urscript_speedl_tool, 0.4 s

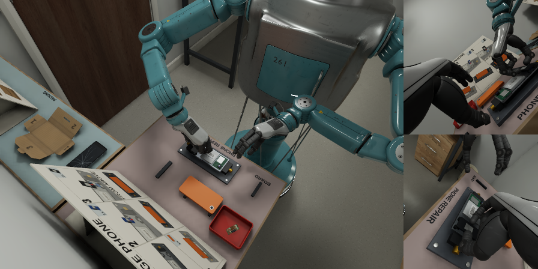R 3 714 453, 3 100 3, 77 0 -64, 9, tips 18 30 107, 18 63 108, 6 45 65. L 145 659 409, -55 73 -40, 59 68 43, 72, tips 15 -3 124, 21 -90 125, 4 -90 126. Base. Camera 739, 2 81 58, 100 -2 0

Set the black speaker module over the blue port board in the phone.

speedl(in_tool([0.000, 0.000, 0.000, 0.00, 0.00, 0.00]), a=5) # right
rq_move(222) # right
set_thumb([0.000, -0.017, 0.004]) # right
set_index([0.000, 0.013, 0.003]) # right
set_middle([0.000, 0.000, 0.000]) # right
speedl(in_tool([0.000, 0.000, 0.000, 0.00, 0.00, 0.00]), a=5) # left
rq_move(63) # left
set_thumb([0.000, 0.000, 0.000]) # left
set_index([0.000, 0.000, 0.000]) # left
set_middle([0.000, 0.000, 0.000]) # left
set_base([0.000, 0.000, 0.000])
